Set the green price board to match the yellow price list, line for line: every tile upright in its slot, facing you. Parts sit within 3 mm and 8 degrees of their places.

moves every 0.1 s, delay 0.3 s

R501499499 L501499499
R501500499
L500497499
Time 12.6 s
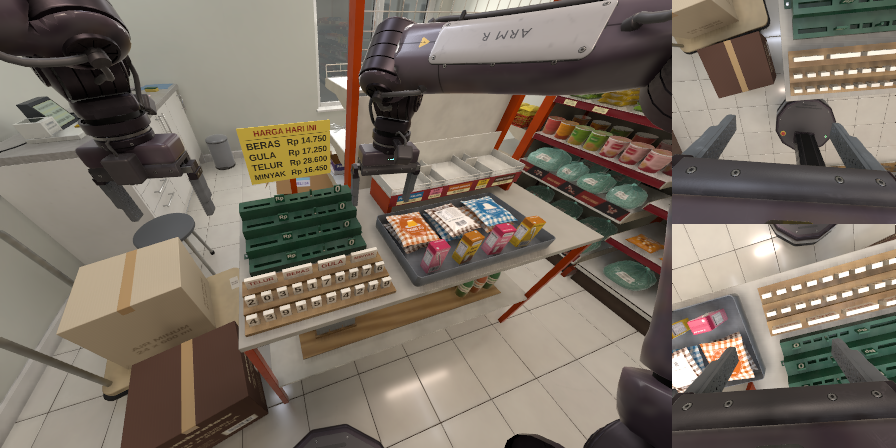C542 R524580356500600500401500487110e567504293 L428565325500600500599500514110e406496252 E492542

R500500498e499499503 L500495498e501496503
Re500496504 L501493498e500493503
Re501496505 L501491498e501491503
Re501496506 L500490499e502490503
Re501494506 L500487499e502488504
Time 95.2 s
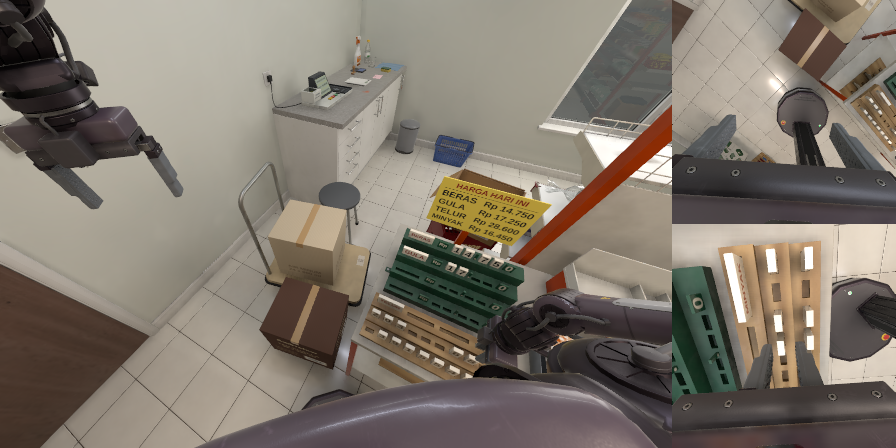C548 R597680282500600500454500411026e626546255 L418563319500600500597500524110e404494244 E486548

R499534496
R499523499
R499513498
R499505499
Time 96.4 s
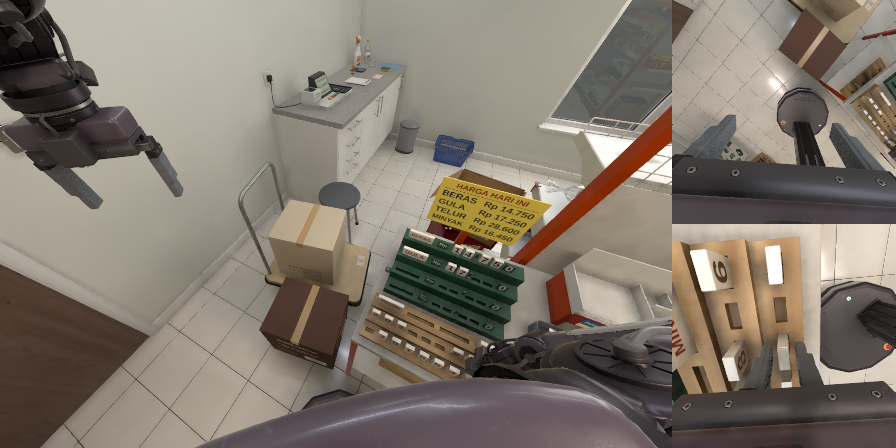C548 R595701276500600500455500411026e623561268 L418563319500600500597500524110e404494244 E486548

hold
hold
R500499499500500500474
hold
hold
R499499499
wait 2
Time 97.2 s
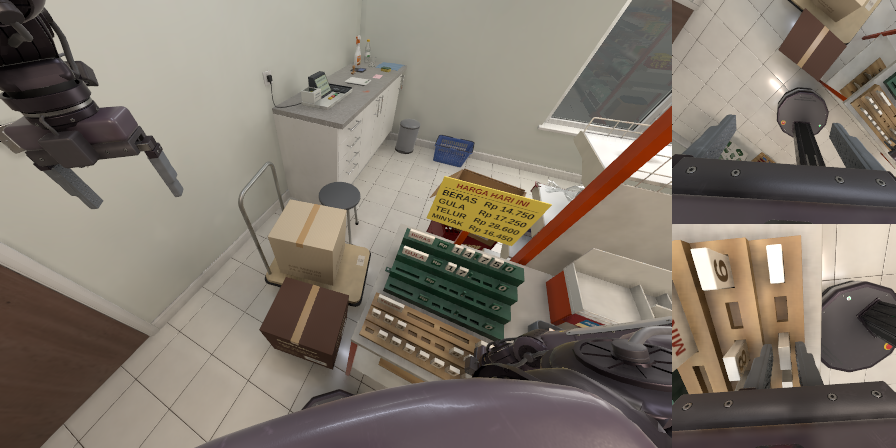C548 R595702276500600500455500411025e623561268 L418563319500600500597500524110e404494244 E486548

hold
hold
R499495499
R499486499
R501473501
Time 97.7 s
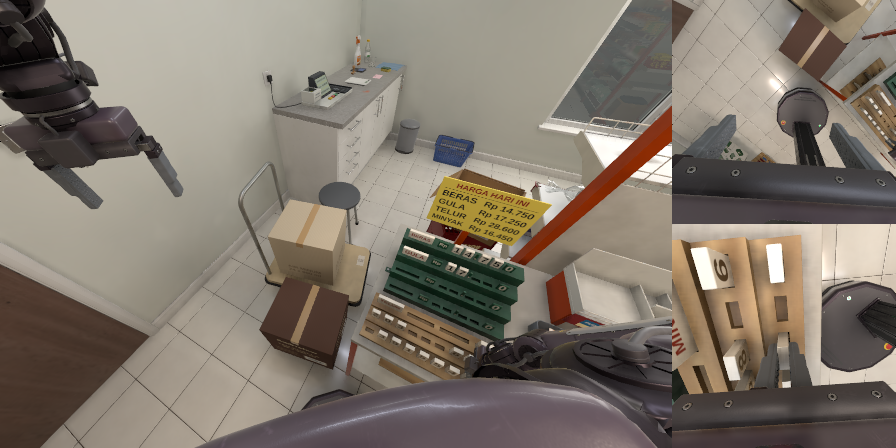C548 R595701276500600500455500411011e623561268 L418563319500600500597500524110e404494244 E486548

R503460506
R505457516
R510463528
R514471538e501492486
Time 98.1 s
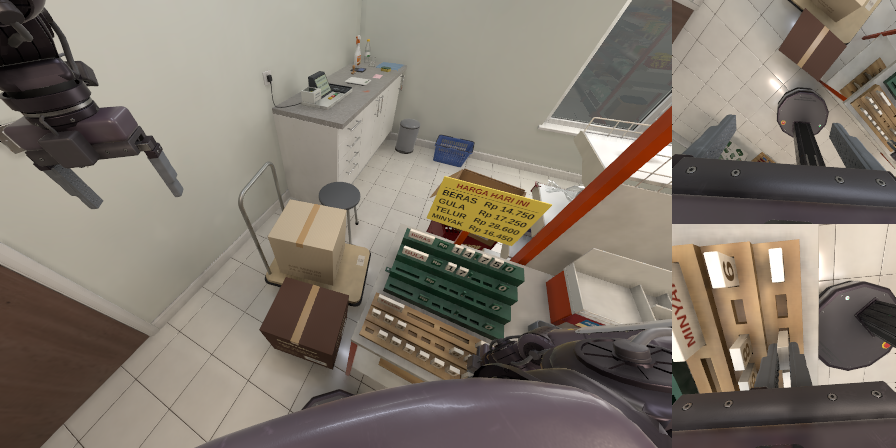C548 R596690277500600500455500411011e625552261 L418563319500600500597500524110e404494244 E486548

R516478543
R516481545
R516481545
R516481544
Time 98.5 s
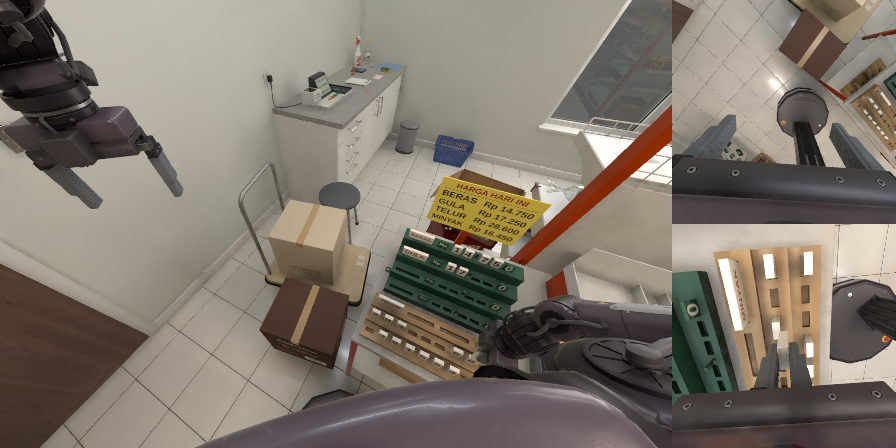C548 R601678291500600500455500411011e626547255 L418563319500600500597500524110e404494244 E486548

R516481543
R516481544
R515481544
R515482545
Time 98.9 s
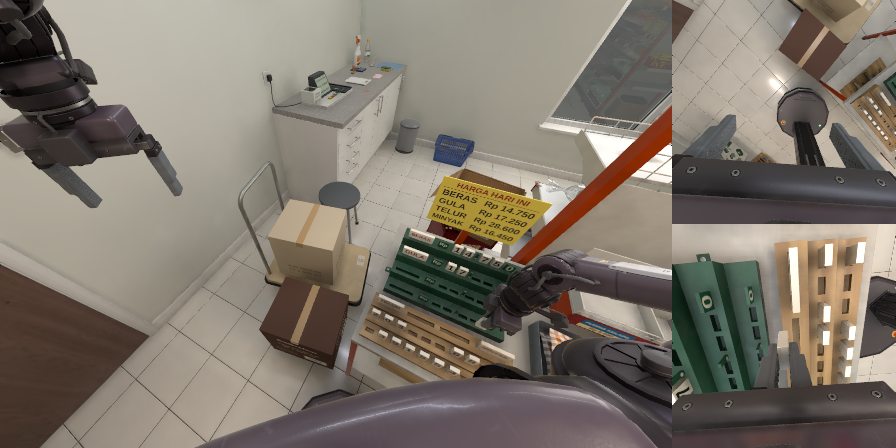C548 R608670310500600500454499411011e625550259 L418563319500600500597500524110e404494243 E486548

R516483545
R516491543
R514505539
R510518528
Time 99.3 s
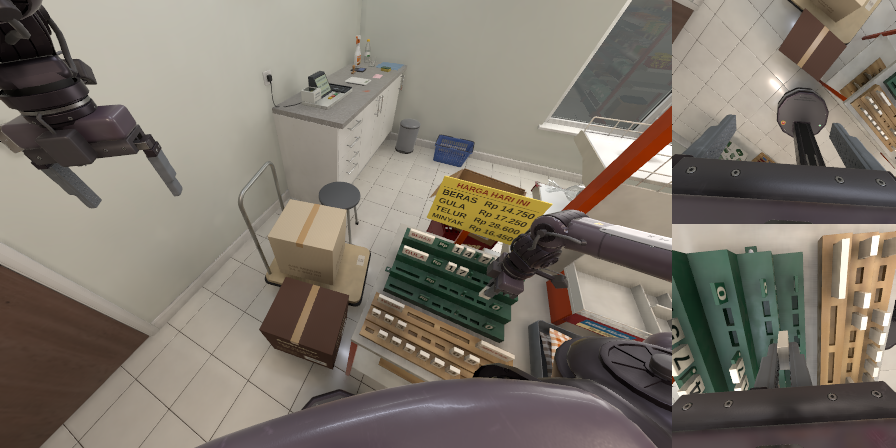C548 R615662331499600500455499411011e623556268 L418563319500600500597500524110e404494243 E486548

R505526512
R501526501
R500518498
R499508497
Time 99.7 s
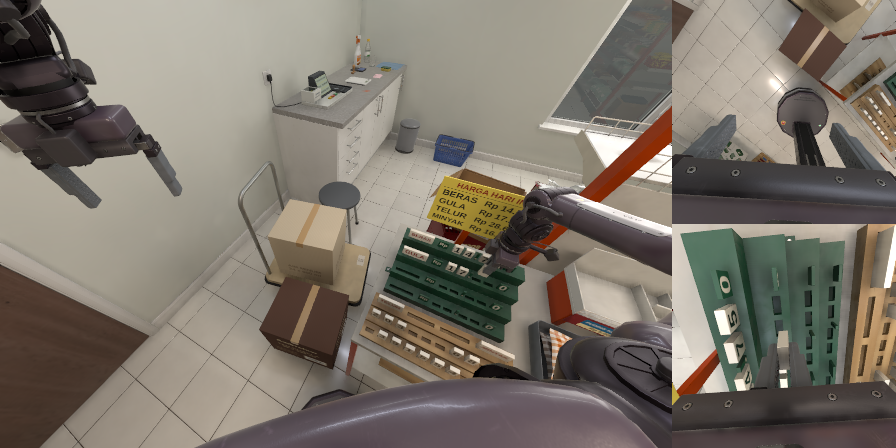C548 R621666345499600499455499411011e618564279 L417563318500600500597500524110e404494243 E486548

R499502498
hold
hold
hold
